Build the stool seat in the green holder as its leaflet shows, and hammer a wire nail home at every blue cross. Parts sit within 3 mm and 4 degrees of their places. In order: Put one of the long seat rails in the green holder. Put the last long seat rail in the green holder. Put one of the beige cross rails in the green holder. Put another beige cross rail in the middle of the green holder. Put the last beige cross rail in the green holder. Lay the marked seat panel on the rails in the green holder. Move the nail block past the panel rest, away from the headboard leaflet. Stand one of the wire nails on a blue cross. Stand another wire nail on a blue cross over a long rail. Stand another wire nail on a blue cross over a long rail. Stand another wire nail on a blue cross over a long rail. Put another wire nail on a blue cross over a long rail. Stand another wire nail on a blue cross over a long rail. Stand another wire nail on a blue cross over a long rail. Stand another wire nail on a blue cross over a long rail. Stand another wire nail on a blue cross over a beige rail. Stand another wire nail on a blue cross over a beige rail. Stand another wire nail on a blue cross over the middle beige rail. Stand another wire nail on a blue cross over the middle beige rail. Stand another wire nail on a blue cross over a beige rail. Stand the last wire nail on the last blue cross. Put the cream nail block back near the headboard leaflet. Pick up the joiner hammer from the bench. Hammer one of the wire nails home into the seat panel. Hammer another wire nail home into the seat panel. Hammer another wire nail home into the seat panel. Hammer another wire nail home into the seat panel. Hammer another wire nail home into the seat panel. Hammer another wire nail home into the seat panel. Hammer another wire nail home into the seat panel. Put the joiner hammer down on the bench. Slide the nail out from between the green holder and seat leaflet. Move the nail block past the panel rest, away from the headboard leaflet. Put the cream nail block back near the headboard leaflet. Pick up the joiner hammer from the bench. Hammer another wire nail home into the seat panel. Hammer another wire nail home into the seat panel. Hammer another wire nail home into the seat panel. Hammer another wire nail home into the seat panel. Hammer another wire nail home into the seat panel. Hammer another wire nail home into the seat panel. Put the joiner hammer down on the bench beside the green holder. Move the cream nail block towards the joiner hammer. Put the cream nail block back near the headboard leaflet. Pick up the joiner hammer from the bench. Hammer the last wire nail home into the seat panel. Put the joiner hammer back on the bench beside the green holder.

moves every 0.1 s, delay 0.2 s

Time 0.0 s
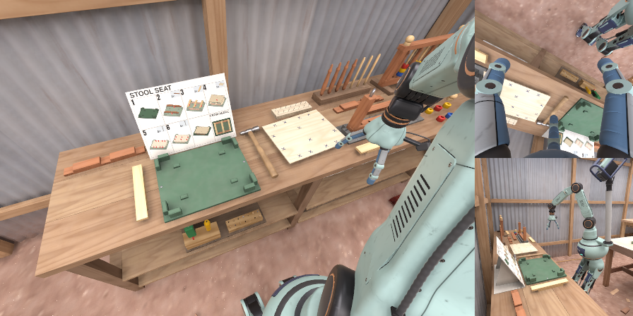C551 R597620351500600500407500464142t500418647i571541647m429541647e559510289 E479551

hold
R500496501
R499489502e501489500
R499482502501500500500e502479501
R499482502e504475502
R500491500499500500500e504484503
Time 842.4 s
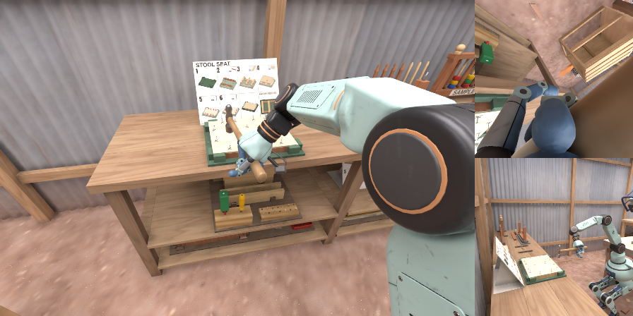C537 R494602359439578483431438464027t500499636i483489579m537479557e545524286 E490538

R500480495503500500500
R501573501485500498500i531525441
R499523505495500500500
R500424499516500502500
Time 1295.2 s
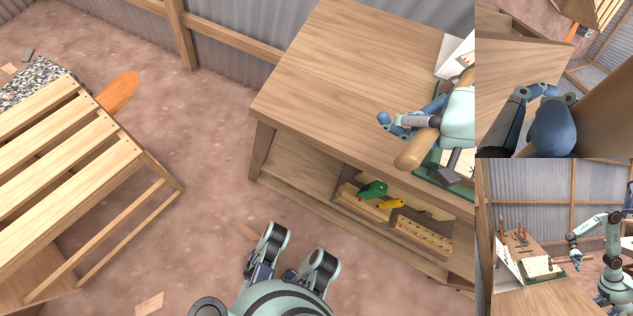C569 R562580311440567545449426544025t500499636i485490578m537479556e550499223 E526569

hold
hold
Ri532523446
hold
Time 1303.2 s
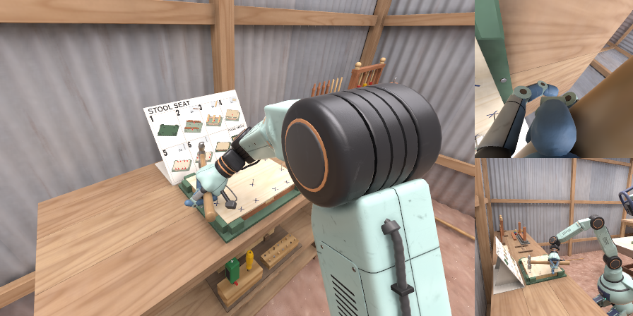C532 R462604359429568484436427475026t500499636i485490578m537478556e526520294 E462532

R513457495512495499500
R520433491517491498500
R501506497501501497500
R478587507483512498500
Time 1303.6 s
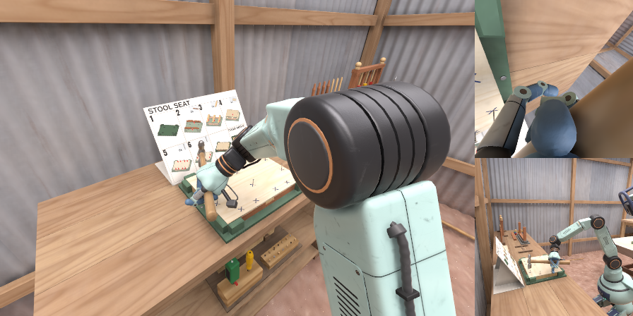C532 R464598357429569486437429469026t500499636i485490578m537478556e528518289 E462532

R493523505496502499500
R520426493518490500500
R506482495504498500500
R482575506484510499500
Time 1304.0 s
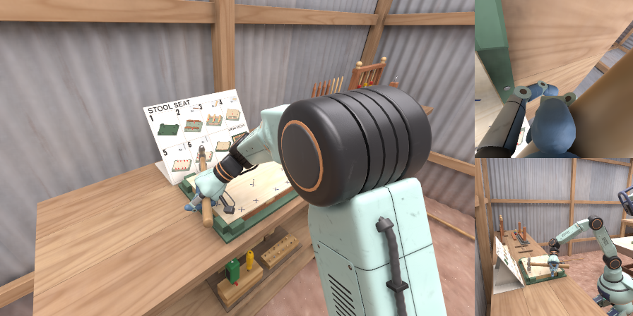C532 R461609358430570485434429476025t500499636i485490578m537478557e527519291 E462532

R493522506495502500500
R519425493517490501500
R506481495502498500500
R482575507483510498500
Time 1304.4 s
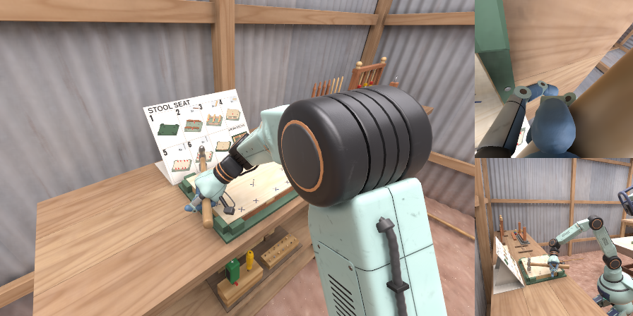C532 R462605357430570487434430472026t500499636i485490578m537479556e528519290 E462532

R493523506495501499500
R519427493516490501500
R506481495502498501500
R482575506483510499500i530524442
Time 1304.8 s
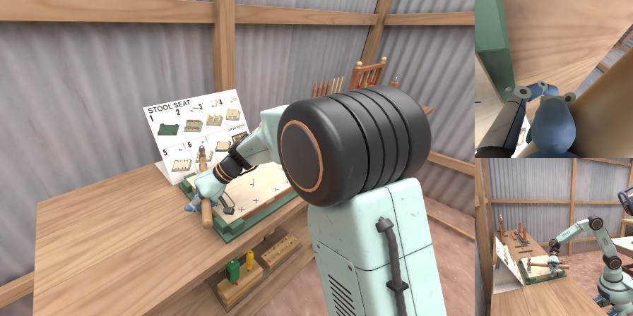C532 R462606357431571487434430472025t500499636i485490578m537479556e528519291 E462532

R493522506495502499500
R520426494517490500500
R506482495501498500500
R482575506483510499500
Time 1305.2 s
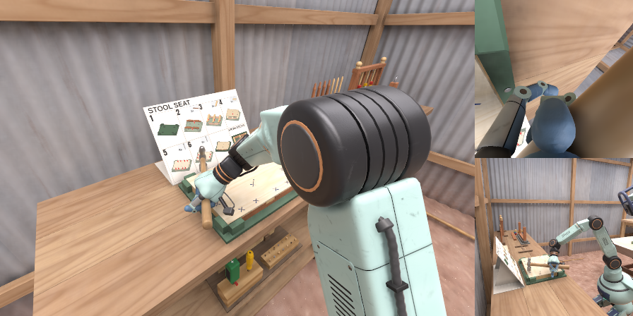C532 R461610358430570486434429476025t500499636i485490578m537478557e527519291 E462532

R493520506495501500500
R520424494516490501500
R506482496501498501500
R482574506483510499500
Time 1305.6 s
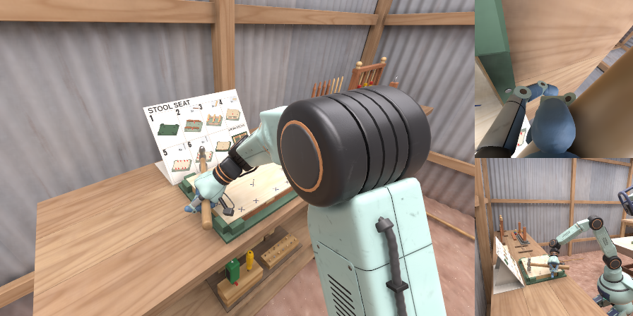C532 R462606357430571487434430473026t500499636i485489578m537479556e527519291 E462532

R493520505495501499500
R520424494516490501500
R506481496500497501500
R481579507481510498500
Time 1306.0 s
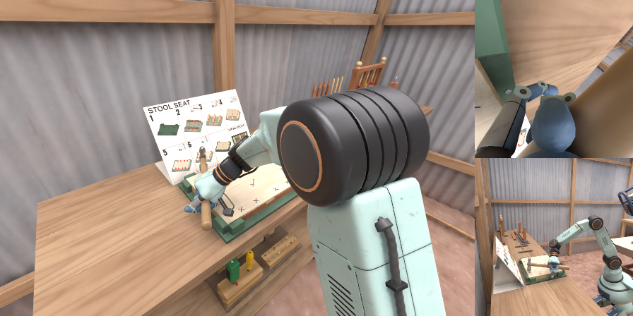C532 R462607357431571488434430473026t500499636i485490578m537479556e527519291 E462532

R486547509489505499500
R509460501508495502500
R509461498
R501495502498499500500
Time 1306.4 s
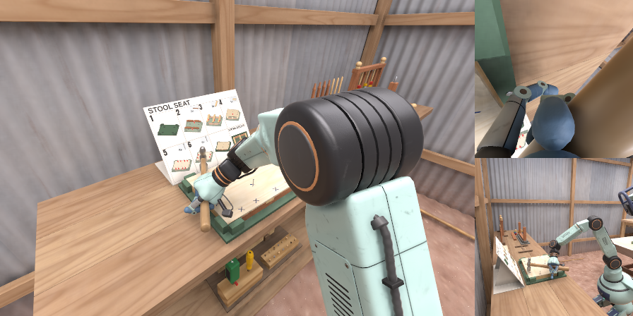C532 R461610358431571489433430475026t500499636i485490578m537478556e526520293 E462532

R496511502496501500500
R497508501497501500500m443527464
hold
hold
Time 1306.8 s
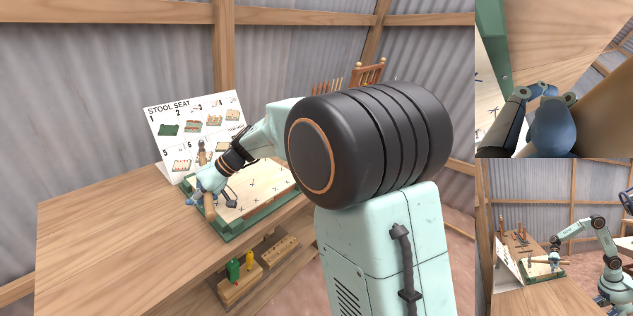C532 R462604359430570486435429473026t500499636i485490578m537478556e527520293 E462532

R501499500
R501499500
hold
hold
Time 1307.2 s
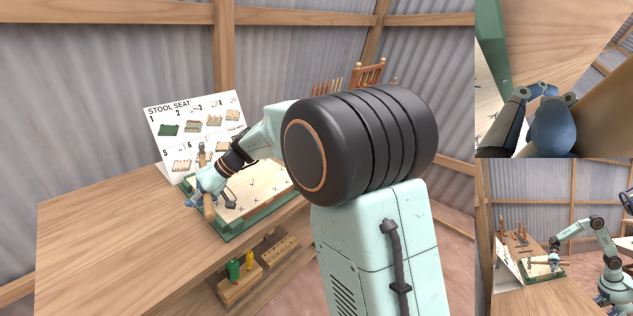C532 R461605359429569484435428475026t500499636i485490578m537478556e526520295 E462532

R500498500503500500500
hold
hold
R513457496507492497500
R520434493508488495500
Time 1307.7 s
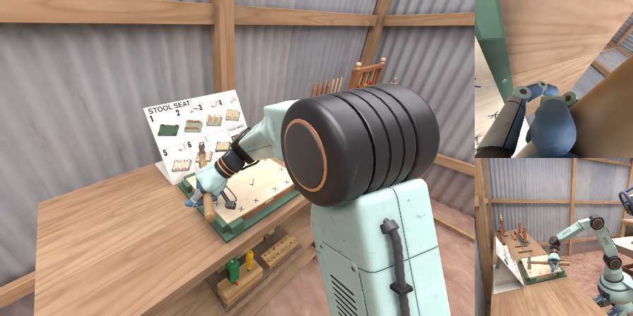C532 R461605359429569485435428475026t500499636i485490578m537478556e526520295 E462532

R498507500492503496500
R473586509476518498500
R492523505495503499500
R524432490518486499500
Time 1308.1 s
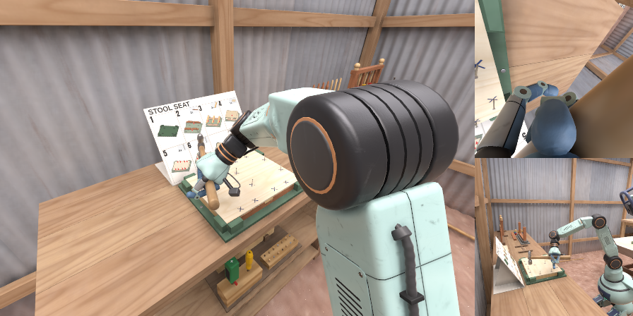C532 R462602359432571479432429480025t500499636i485490578m537478556e527519293 E462532

R505487493500498500500
R477575506479515500500
R492522506493503500500
R524430492517486499500
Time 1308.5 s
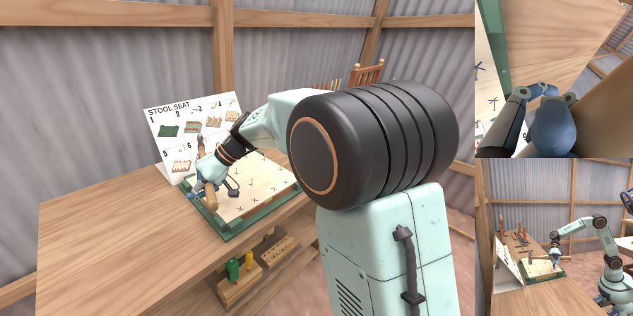C532 R463596359433572482433431473025t500499636i485490578m537478556e526519294 E462532

R505487496497497501500
R478575507477515500500
R493523505492503500500
R524429491516485500500
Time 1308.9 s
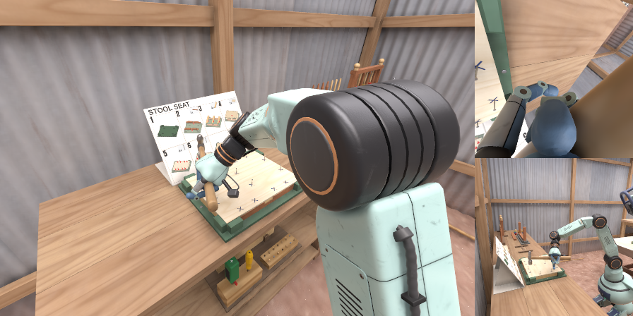C532 R463596359433572482433431473025t500499636i485490578m537479556e526519294 E462532

R505486495498496501500
R478573507477514500500
R492522505492503500500
R524429491517485500500
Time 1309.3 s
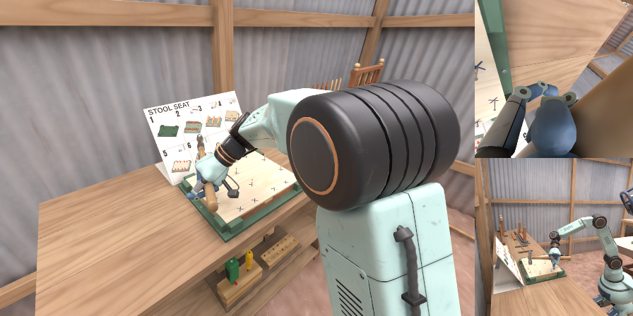C532 R461603359433571480431430480025t500499636i485490578m537479556e526519293 E462532

R506485495498497501500
R478573507477515500500
R492522505492503500500
R524429491517485500500
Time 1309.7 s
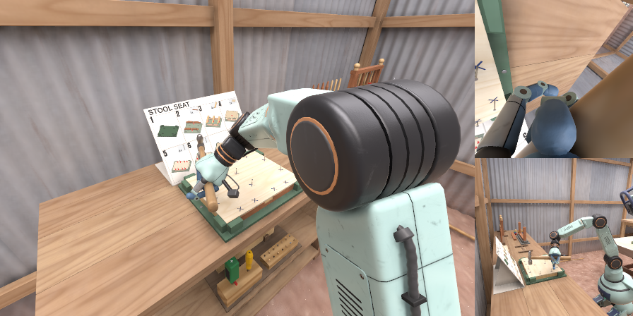C532 R463597359433572483433431473025t500499636i485490578m537479556e526519294 E462532

R506485495498496501500
R478573507477514500500m443528463
R492522505492503500500
R524428492517486500500
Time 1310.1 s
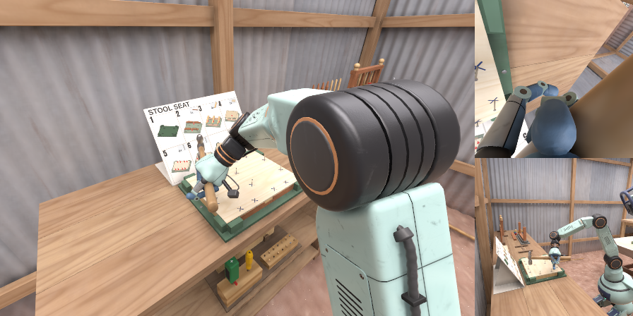C532 R461603359433572480431430480025t500499636i485490578m537479556e526519293 E462532

R506484495498497501500
R478574507477514500500
R493520505492502500500
R525428491517485500500
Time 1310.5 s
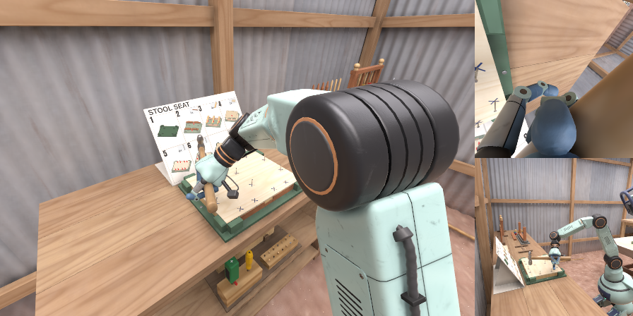C532 R461604359433572480431430480025t500499636i485490578m537478556e526519293 E462532

R506484495498497502500
R478573507477515500500
R493520506493502500500
R524427491517485500500
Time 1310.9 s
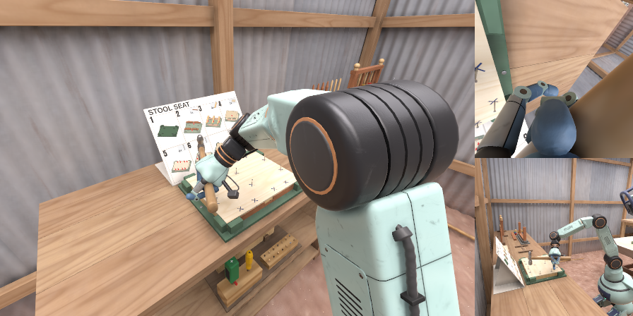C532 R461604359433571480432430481025t500499636i485490578m537479556e526519294 E462532

R505484496498497501500
R478573507477514500500
R493520505492502500500
R525427492517485500500
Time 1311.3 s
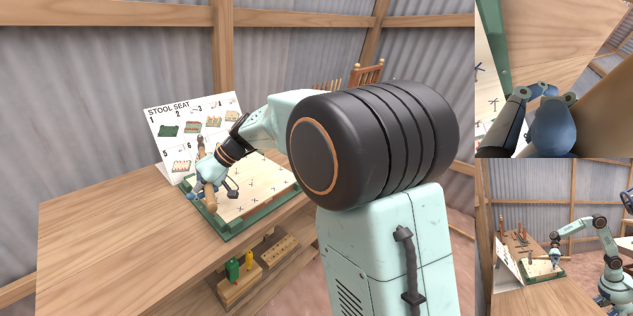C532 R461604359433571480431430481025t500499636i485490578m537479556e526519293 E462532

R506484495499497501500
R478573506478515500500
R493520505493502500500
R525427492517485500500
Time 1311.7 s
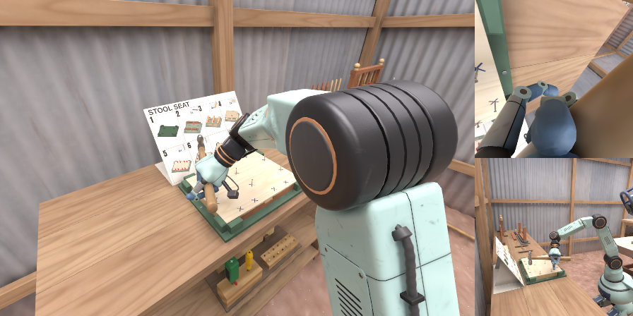C532 R461604359433571480431430481025t500499636i485490578m537479556e526519294 E462532

R506483495498497501500
R478572506478514500500
R493519505493502500500
R525426492517485500500
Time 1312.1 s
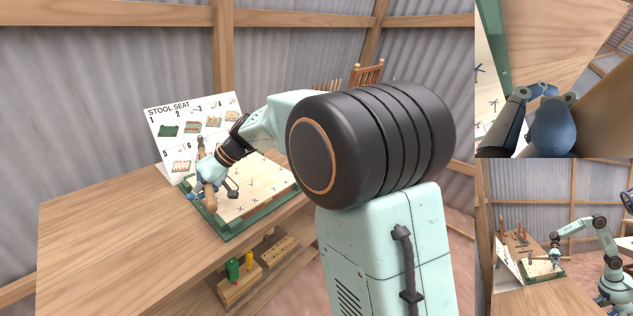C532 R463597359433572482432431474025t500499636i485490578m537479556e526519294 E462532

R506484496498497501500m443527464
R478573507478515500500
R493519505493502500500
R525426491517485500500i529524443
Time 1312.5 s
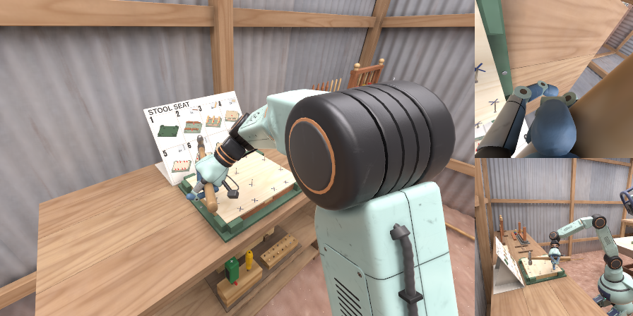C532 R461604359433571480431430481025t500499636i485490578m537479556e526519294 E462532

R506484496498497502500
R477576507477515500500
R485541509487507500500
R513457498509491501500
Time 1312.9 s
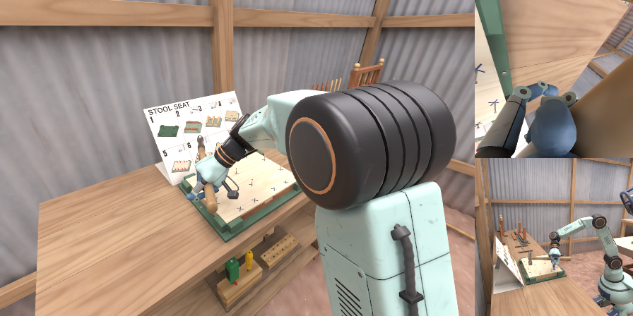C532 R461604359432571480431430481025t500499636i485490578m537479556e526519294 E462532

R512455490
R503489497500498501500
R496511504496502500500
R497508503498502500500
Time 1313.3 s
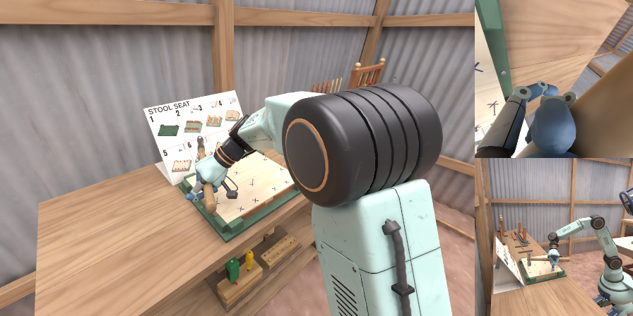C532 R462599359432571480433430476025t500499636i485490578m537478557e526520295 E462532

hold
hold
R500498500502500500500
hold
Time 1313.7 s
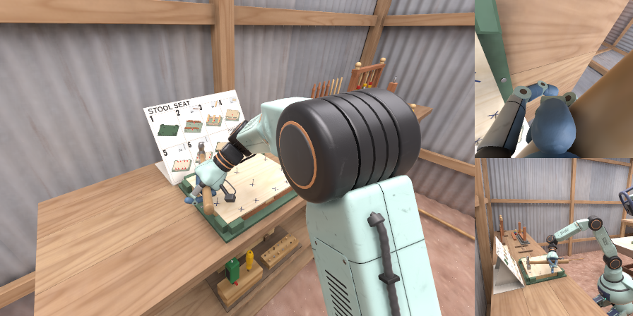C532 R461603360432570478433428481025t500499636i485490578m537478557e526522298 E462532

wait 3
R509462496510494498500
R514442493513490497500
R499514494493503497500
R481594500472517498500
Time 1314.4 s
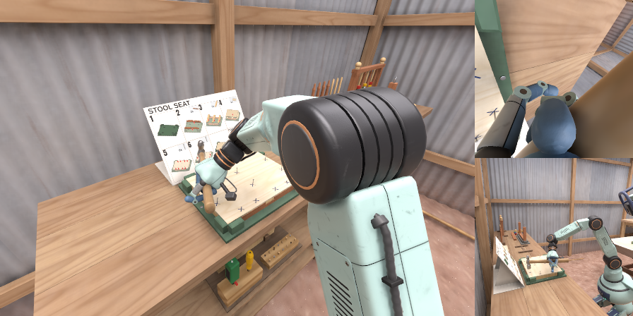C532 R463597359433571478433429476025t500499636i485490578m537478557e527520294 E462532

R492534502491505499500
R519428495521486499500
R508468496503493501500
R485572500474513500500
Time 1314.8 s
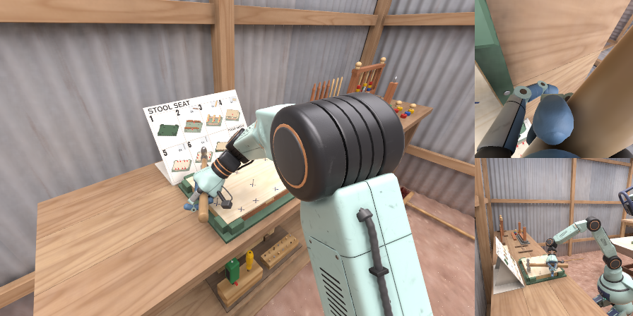C532 R461606358434572478430430485025t500499636i486490578m537478556e525522296 E462532

R488552504482508500500
R514438500517489500500i529524443
R512450494507490501500
R489553499479510500500
